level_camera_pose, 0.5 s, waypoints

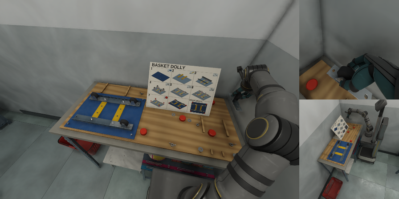R 492 441 470, -20 91 36, 97 24 -8, 24, tips 12 21 104, 20 57 105, 5 57 105. Base. Head 11 45. Camera 1495, 0 71 71, 100 0 0
R623610367480591536597524492024t500500500i500500500m500500500 B500500500 E500500

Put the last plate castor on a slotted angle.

R597599341474592531597524510009t502525491i498486496m500487495
